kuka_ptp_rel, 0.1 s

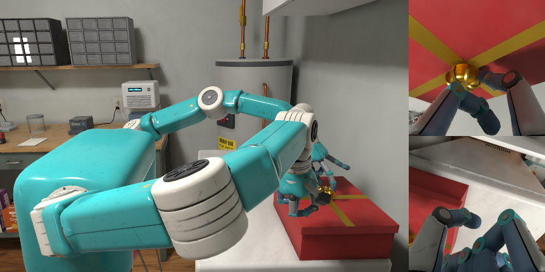R joints 109 57 -82 91 110 -82 -94, 516 -163 176, 14 14 -98, -87 49 -5, 0, tips 0 -3 114, 10 0 60, 0 3 65, -10 0 60. L joints 120 22 -120 44 -42 61 135, 663 56 148, 33 -16 -93, -16 96 -22, 55, tips 0 11 123, -17 0 79, 0 -58 125, -93 0 112. Torso joints 347. Base. Camera 317 -703 529, -1 96 -29, 100 1 -2

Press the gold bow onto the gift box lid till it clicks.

R: PTP_REL {A1 0.02, A2 0.02, A3 0.01, A4 0.05, A5 0.00, A6 0.00, A7 0.04}
R: GRIP(0.5)
R: SET_ring({ring_x -1.0, ring_y 0.0, ring_z 0.5})
L: PTP_REL {A1 0.15, A2 -0.19, A3 0.54, A4 -0.45, A5 -0.69, A6 0.50, A7 -3.52}
L: GRIP(56.1)
